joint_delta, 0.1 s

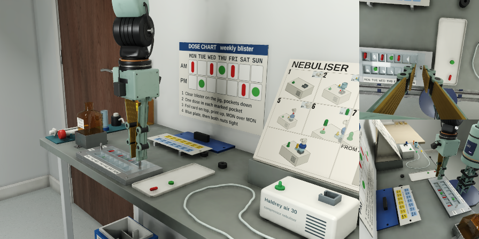R joints -26 46 124 1 9 29, 596 278 74, 1 1 -100, -7 -100 -1, 23. Torso joints 219. Camera 49 -508 408, 65 72 -24, 74 -67 0

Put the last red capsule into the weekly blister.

R541492545479470499500
